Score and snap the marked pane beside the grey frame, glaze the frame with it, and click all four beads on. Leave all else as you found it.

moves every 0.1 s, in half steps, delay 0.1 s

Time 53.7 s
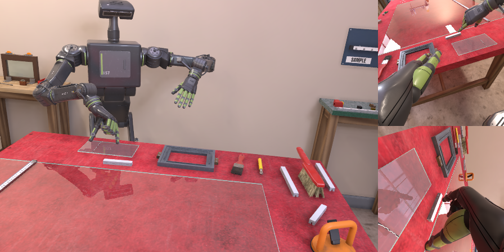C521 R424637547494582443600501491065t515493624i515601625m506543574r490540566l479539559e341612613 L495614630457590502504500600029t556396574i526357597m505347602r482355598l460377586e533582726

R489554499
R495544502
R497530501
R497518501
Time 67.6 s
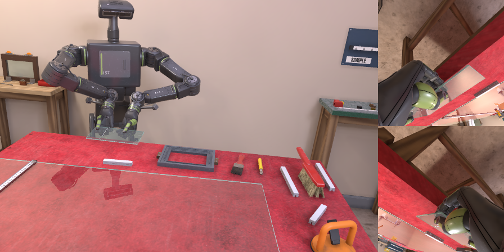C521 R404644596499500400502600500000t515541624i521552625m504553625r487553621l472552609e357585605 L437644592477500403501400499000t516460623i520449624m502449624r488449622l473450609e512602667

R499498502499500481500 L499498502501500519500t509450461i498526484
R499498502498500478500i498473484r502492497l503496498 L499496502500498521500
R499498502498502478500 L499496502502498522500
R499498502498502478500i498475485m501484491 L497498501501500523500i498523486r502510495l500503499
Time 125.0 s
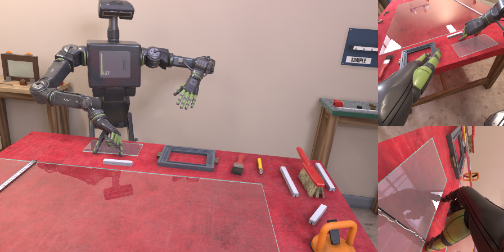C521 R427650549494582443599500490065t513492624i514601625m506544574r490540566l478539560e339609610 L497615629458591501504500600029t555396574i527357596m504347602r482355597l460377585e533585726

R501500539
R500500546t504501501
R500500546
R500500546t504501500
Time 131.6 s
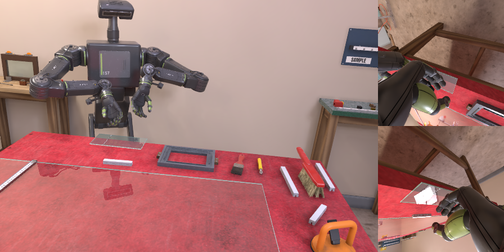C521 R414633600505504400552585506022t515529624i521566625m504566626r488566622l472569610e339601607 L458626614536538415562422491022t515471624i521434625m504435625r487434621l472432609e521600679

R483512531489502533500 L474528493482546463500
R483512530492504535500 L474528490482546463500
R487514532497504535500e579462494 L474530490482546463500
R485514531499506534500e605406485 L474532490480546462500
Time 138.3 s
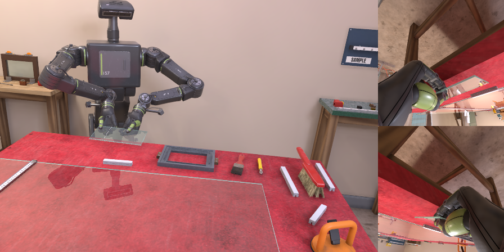C521 R408644595501498400523597498000t514537624i521547624m505552625r488555622l472556611e353589604 L441644591479497402523403498000t514463624i521453623m505449624r487447623l472446610e517607676

R498498503497500476500i498478487m499487493 L499498502501498523500t512447461i498519488l500507498
R499498502497500476500 L497498501503498524500i499517490m503512493
R499498502497502476500t514555459i498481489m499488493r500489494l501489496 L497496501503498524500i499515491
R501498503497502476500i499484490 L497496501501498523500i499514491
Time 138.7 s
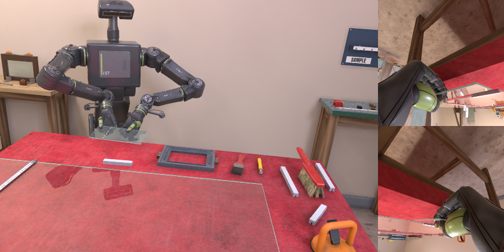C521 R408644595500496400535594497000t511535624i520543622m504551625r488556623l473559611e350590604 L441644591479496402534406496000t512465624i520456622m506451623r487445623l472443611e518608679

Ri499486491l500488496 L499498502501498519500t514445460i499513492r503515492l499510497
Rt516556459m498490495l499487496 Lt515445460i499512493m497508495
R499496502t517557458i499487492r502488495 L498496499i499510494l498511497
Ri499488493 Lr502514492
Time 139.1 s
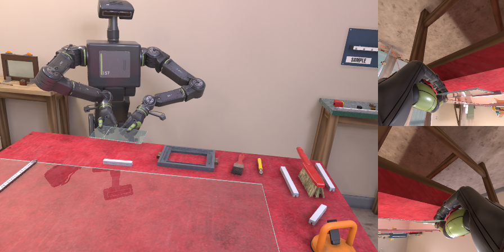C521 R408644595500496400539592496000t510534624i520543622m506550624r487557622l473561611e350590604 L441644591479495402540408496000t511466624i520457621m507451623r488445623l473441612e518608680

R499496502498500487500t519557458i499489494m502489493l499487496 Lt516444460i499509495m501509495l497511497
R501498503498500483500i499490495 L497498501501498514500t517444459i499508495r501513493l497510497
R501498503498500478500r501489495l497487497 L497498501502498522500i499508496r500511494
R499498502497500476500t518558457i499491494m498491495 L497496501503498524500
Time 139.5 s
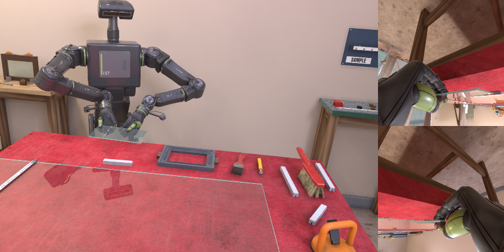C521 R408644595499496400542591496000t510534624i520542622m508549623r488557622l474562611e349591604 L441644591479495402542409496000t510467624i520458621m502449624r488445622l473441612e518609681

R499498502497500476500t519558457i499492495l495486496 L497496501503498524500t518443459i500506497l496512496
Rt520558456r501488494 Li500504497
R499496502499502486500i499495497l494484496 Lt520442458i500503498l495514496
Rt521559456m498492496l493485496 Ll494514496
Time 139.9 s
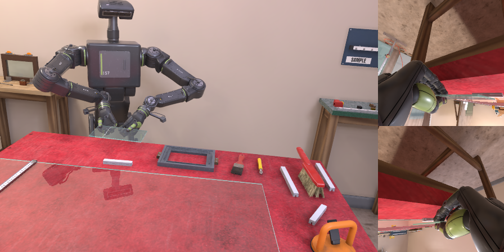C521 R408644595499495400548588495000t509533624i520540621m506548624r488558622l474563611e347592604 L441644591480495402547412495000t509468624i520459620m502449624r487444622l473439612e518609681

Rt521559455i499496498l492485496 Li500501500
Ri498500500 L499498502501498514500t521442457i500502499l493514496
R501496503497500480500m502491495r501489495l492485496 L499498502501498519500
R501496503497500476500l491486497 L499498502502498522500l492514496
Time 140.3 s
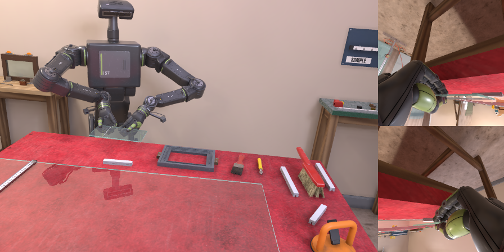C521 R408644595499495400548588495000t508532624i520540621m502550625r488557622l474563611e347592604 L441644591480495402548413495000t509468624i520459621m502449624r487444622l473439612e518610682

R499498502497500476500i500498499l490486497 L498498499503498524500m503509495l491514496
R499498502497500476500l488485497e487508502 L498498499503498524500l490514496
Rl487485496
Rl485484496 Ll488515496
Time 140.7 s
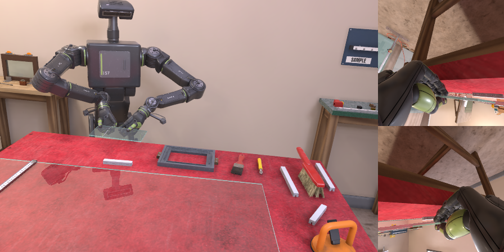C521 R408644595499495400554584495000t508532624i520540620m504550625r488559622l476565612e346592604 L441644591480494402554416494000t508468624i520460620m504451623r488443622l474436612e519610683

R498496503498502483500 Ll488514496
Rr500487494l485485496 Lr501514493
hold
R499498502498500492500l484485497 L500500500501498507500l488514497
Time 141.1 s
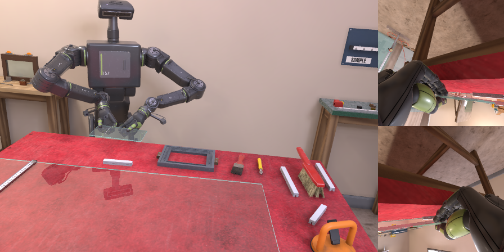C521 R408644595499495400554584495000t508532624i520540620m504550625r488559622l475566611e346592604 L441644591480494402554416494000t508468624i520460620m504451623r487443622l473436611e519610683

R499500502499500502500t523560455l485486497 L500500500499498497500t523441456r502514493
R499502502499500511500l485486497 L500502500500498488500
R499502502499500518500m501490494 L497502501499498481500t522442457
R502504501499500522500i499496498 L497502501497498477500i500504498r502512494
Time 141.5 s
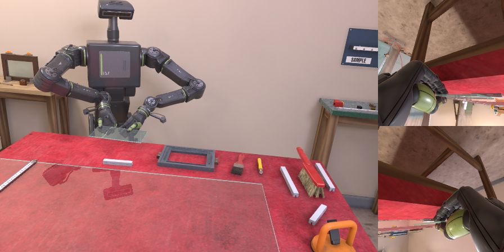C521 R408645595499495400543590496000t510534623i521542621m504551625r486558622l472563611e350591604 L441645591480495402543410495000t510466623i520458621m504450623r487444621l472439611e518609680

R502504501500502525500i499494497l488489497 L497504501496500475500i500506497m501509495
R501504503500502525500i499491495m500488493 L497502501497500473500i500508496m501511495l491509497
R499504502502500526500t519556457i499488494 L497502501498500471500t518446458i499512493m500512493l492508498
R499506502501500528500i498486493m501487493l491493498 L497504501496500470500t517448459i498515491m499513492
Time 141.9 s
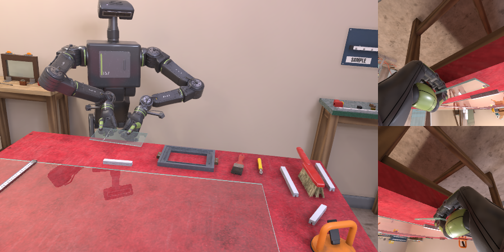C521 R408647595499497400521598497000t513537623i521547624m503552625r486555621l469558610e356590604 L442647591480497402521402499000t515462623i522451624m507449624r489446620l471444609e515608675

R499510502500500525500i498484491m503488493l493493498 L497508501497500473500t515449460i497518491m497514492l494507498
R499514502501500514500i498482490r502492496l496493499 L497512501499500486500i497520490l497507498
R499518502t516552458i497479488m500485492l498494499e508504502 L497516501500500496500t514451461i497522489m502514493
R497516501499500497500i497477488m497482490l500493499 L499514502i497523488m501514492l499506499
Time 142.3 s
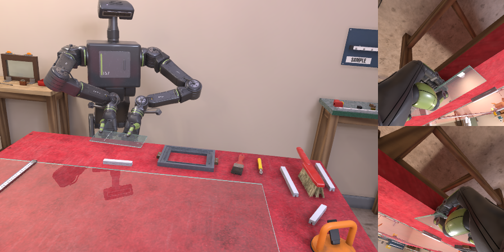C521 R409649595500499400505600499000t517540623i522551625m509552625r487554620l466555609e360591604 L441649591479498402506400501000t517460623i522448625m504448624r489447620l468447609e513609673

R497510501 L499510502
R497506501t514551459m499484491l501493498 Lr500507496l500506499
Ri498477487m501486492r501493497l502493498 L501502503
Rl503493498 Li498522488m500515491l501506498
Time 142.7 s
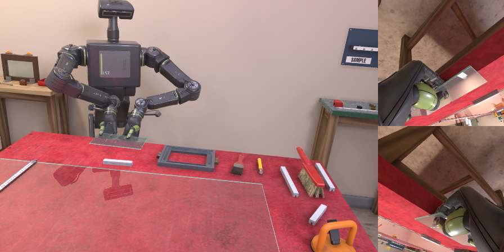C521 R408652595499498400505600498000t516540623i521551625m504552625r487553620l466553609e360592605 L441651591479498402504400501000t517460623i521449625m506448624r488447619l469448609e512610673

Rl504493498
Rl505492498 Lr501506497l502506498
L499502502m502514492l503506498
R499500502t514551459l507492497
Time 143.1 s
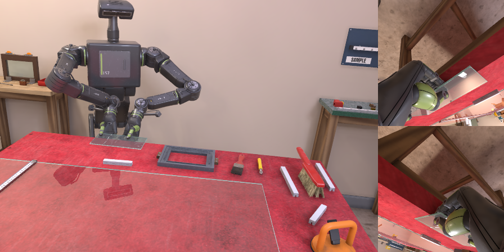C521 R408652595499498400505600498000t516540623i521551625m504552625r487553620l467552610e361592605 L441651591479498402504400501000t517460623i521449625m503448624r488448619l469448609e512610673

L499504502
R499500502t512543472i498482491m501489494r501496498l506494498 L499504502t511458473i499516492m502510495r500504498l502504499
Rt504516494i499494498m500496499r500499499l502498499 Lt504484494i500506497m501503498r500501499l501501499
Rt500499500i500501500m500501500r500501500l500501500 Lt500501500i501499500m500499500r500499500l500499500
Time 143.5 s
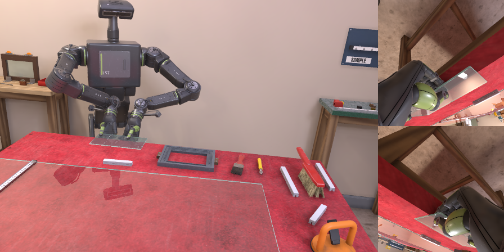C521 R408652595499498400505600498000t516540623i521551625m503552625r487553620l467552610e361592605 L441652591479498402504400501000t516461623i520450624m502449624r488448619l469448609e512611673

Rt500497500i500503500m501503500r500503500l499503500 Lt501502500i501496500m500497500r500497500l500498500
R497498501t500496499i500505499m500505499r500505500l500504500 Lt501503499i500494500m500495500r500495500l499494500
Rt500492500i500511500m500511500r500510501l503513499 Lt500506500i500490501m500490501r500492501l503488500
Rt499494501i500512500m501509500r500507501l506511499 L499498502t499507500m501492501r500493502l503488500
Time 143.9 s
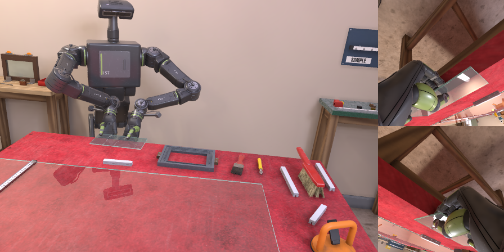C521 R408653595500498400506600498005t516535623i521555625m503556625r487557620l467557610e360592605 L441652591479498402505400501005t516465623i521445624m502445624r487444619l468444609e512611673

R499498502t499497501i500507500m501505500 Lt499504501l503493500
Ri500501500m501500500l503502500 Lt499500500i500498500m502498500r500498501
Rl501499500 Lt499499500m501499500l501500500
Lr500499500
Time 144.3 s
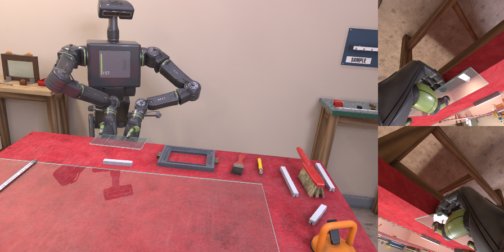C521 R408652595500498400507600498017t515531624i521563625m504563625r487563621l473566609e360592605 L441652591479498402506400500017t515470624i521438625m504437625r487438621l472435609e512611673

hold
R498498503 L501498503
R499498511 L500498512
R499498522 L502498522
R498498536 L504498534
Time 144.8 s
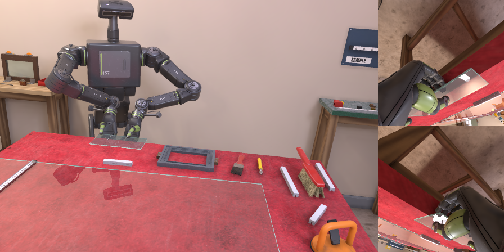C521 R408652598499498400507600498017t515531624i521563625m504563625r487563621l473565609e361593605 L442652593479498402506400500017t515470624i521438625m504437625r487437621l472435609e513611675

R498500545 L506498542
R497500546 L507498545
R497498542 L508500543
R498498536 L506498535
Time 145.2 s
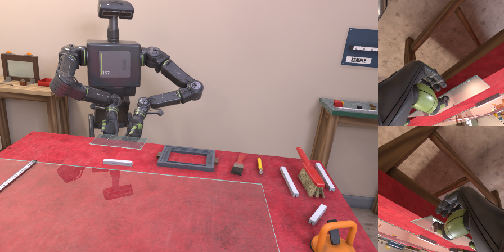C521 R408653607500498400506600498017t515531624i521563625m504563625r487563621l473565609e365598607 L444653602479498402506400500017t515470624i521438625m504437625r487437621l472435609e517611681

R499500527 L502498526
R497500514 L501498514
R497498505
L497498501
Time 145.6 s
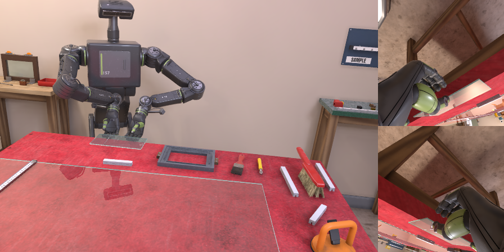C521 R408653610500498400506600498017t515531624i521563625m504563625r487563621l473565609e367599608 L445653606479498402506400500017t515470624i521438625m504437625r487437621l472435609e518612683

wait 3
Rt500499501i500502501
Rt500490502i499513503m500494496r500496498l500499500
Rt500475502i497528502m501482477r501483485l503488494
Rt500464499i495536498m502482461r503476465l506477479
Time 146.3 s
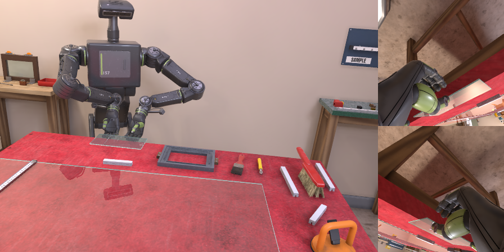C521 R408653610500498400506600498030t515521626i520577628m504554617r487556617l474562608e367599608 L444653606479498402506400501017t515470624i521438625m504437625r487437621l472435609e518612683

Rt500467497i495529496m502489461r503482456l506475461
Rm501499474r501496466l503488462
Rm500500488l500497474
Rm500500495r500500494l500500491
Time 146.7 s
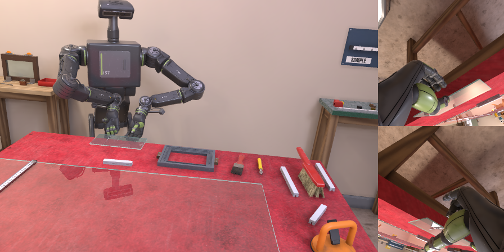C521 R408653610500498400506600498071t515488623i515605624m506544576r490540571l479539564e367599608 L444653606479498402506400501017t515470624i521438625m504437625r487437621l472435609e518612683

Rm500500498r500499496l500500498
Rr500500498l500500498 Li500499500
Rr500500498 Lt515493500i501486502m500495502r500499501
Rr500500499 Lt538478492i502461498m500471506r499487504l498495500
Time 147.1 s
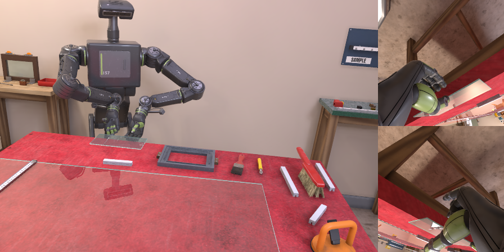C521 R408653610500498400506600498072t515488623i515605624m506543574r490540568l479539561e367599608 L444653606479498402506400501017t515469624i521437625m504437625r487437621l472435609e518612683

Rr500500499 Lt548460478i504439486m500440499r497456501l493479499
Rl500501499 Lt535448462i504437472m501430485r496440490l489461491
Lt504446456i503464479m501443474r497438475l490456482
Lt492464470i501485488r498461476l494468481
